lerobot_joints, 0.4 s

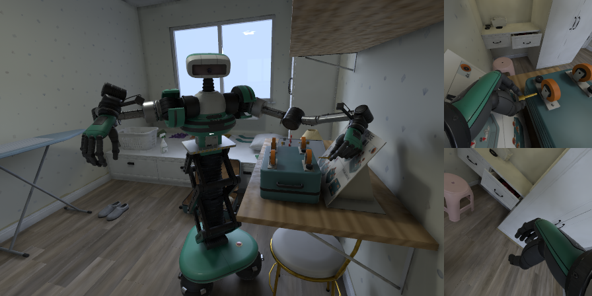R joints 133 98 -107 115 -115 86 -131, 423 -490 1116, 1 1 -100, 82 -57 0, 42, tips 15 18 125, 21 75 125, 4 76 125, -12 76 122, -28 78 109. L joints 69 35 -25 43 88 -96 -27, 589 294 1029, -36 -46 -81, -79 61 1, 2, tips 16 -33 124, 17 -57 126, 6 -45 63, -10 -43 56, -22 -42 51. Torso joints 288. Base. Camera 1138 -412 1336, -88 38 -30, 41 91 -4
{"right_j1.pos": 132.7, "right_j2.pos": 98.3, "right_j3.pos": -107.4, "right_j4.pos": 115.4, "right_j5.pos": -114.5, "right_j6.pos": 86.4, "right_j7.pos": -130.8, "right_grip.pos": 44, "right_thumb_x.pos": 15.0, "right_thumb_y.pos": 18.3, "right_thumb_z.pos": 124.5, "right_index_x.pos": 21.0, "right_index_y.pos": 74.8, "right_index_z.pos": 124.8, "right_middle_x.pos": 4.1, "right_middle_y.pos": 75.8, "right_middle_z.pos": 125.0, "right_ring_x.pos": -12.4, "right_ring_y.pos": 76.3, "right_ring_z.pos": 121.8, "right_little_x.pos": -27.6, "right_little_y.pos": 77.8, "right_little_z.pos": 109.1, "left_j1.pos": 69.2, "left_j2.pos": 34.9, "left_j3.pos": -25.3, "left_j4.pos": 43.1, "left_j5.pos": 87.8, "left_j6.pos": -95.6, "left_j7.pos": -27.1, "left_grip.pos": 2, "left_thumb_x.pos": 16.1, "left_thumb_y.pos": -33.5, "left_thumb_z.pos": 124.2, "left_index_x.pos": 17.0, "left_index_y.pos": -56.7, "left_index_z.pos": 125.7, "left_middle_x.pos": 6.3, "left_middle_y.pos": -44.6, "left_middle_z.pos": 62.7, "left_ring_x.pos": -10.1, "left_ring_y.pos": -43.5, "left_ring_z.pos": 55.6, "left_little_x.pos": -22.1, "left_little_y.pos": -42.2, "left_little_z.pos": 50.5, "t1.pos": 288.4, "forward.pos": 0.0, "left.pos": 0.0, "turn_left.pos": 0.0}

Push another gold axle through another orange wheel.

{"right_j1.pos": 132.7, "right_j2.pos": 98.3, "right_j3.pos": -107.3, "right_j4.pos": 115.4, "right_j5.pos": -114.5, "right_j6.pos": 86.5, "right_j7.pos": -130.9, "right_grip.pos": 44, "right_thumb_x.pos": 15.0, "right_thumb_y.pos": 18.7, "right_thumb_z.pos": 123.8, "right_index_x.pos": 21.0, "right_index_y.pos": 75.0, "right_index_z.pos": 124.8, "right_middle_x.pos": 4.1, "right_middle_y.pos": 75.9, "right_middle_z.pos": 125.0, "right_ring_x.pos": -12.5, "right_ring_y.pos": 76.5, "right_ring_z.pos": 121.7, "right_little_x.pos": -27.5, "right_little_y.pos": 77.6, "right_little_z.pos": 109.1, "left_j1.pos": 74.8, "left_j2.pos": 40.8, "left_j3.pos": -46.1, "left_j4.pos": 43.2, "left_j5.pos": 105.4, "left_j6.pos": -89.2, "left_j7.pos": -27.6, "left_grip.pos": 0, "left_thumb_x.pos": 18.1, "left_thumb_y.pos": -47.5, "left_thumb_z.pos": 120.0, "left_index_x.pos": 18.9, "left_index_y.pos": -42.3, "left_index_z.pos": 119.9, "left_middle_x.pos": 6.2, "left_middle_y.pos": -44.3, "left_middle_z.pos": 63.5, "left_ring_x.pos": -10.3, "left_ring_y.pos": -43.7, "left_ring_z.pos": 55.5, "left_little_x.pos": -21.7, "left_little_y.pos": -42.2, "left_little_z.pos": 50.5, "t1.pos": 287.9, "forward.pos": 0.2, "left.pos": 0.1, "turn_left.pos": 0.0}
